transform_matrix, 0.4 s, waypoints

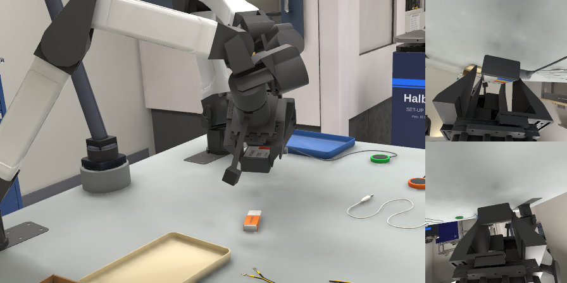R 316 103 73, -36 61 -70, -89 -46 5, 52. L 289 150 73, 28 -63 -72, 88 47 -7, 75. Camera 911 -679 392, -64 72 -27, 76 65 -7
right matrix: 0.293 -0.887 -0.356 0.316 -0.642 -0.458 0.614 0.103 -0.708 0.049 -0.704 0.073; gripper: 0.052
left matrix: -0.382 0.881 0.280 0.289 0.619 0.469 -0.630 0.150 -0.686 -0.068 -0.724 0.073; gripper: 0.075

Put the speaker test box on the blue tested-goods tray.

right matrix: 0.291 -0.887 -0.359 0.315 -0.644 -0.459 0.613 0.102 -0.708 0.053 -0.704 0.073; gripper: 0.041
left matrix: -0.378 0.882 0.282 0.290 0.622 0.467 -0.629 0.151 -0.686 -0.062 -0.725 0.073; gripper: 0.042
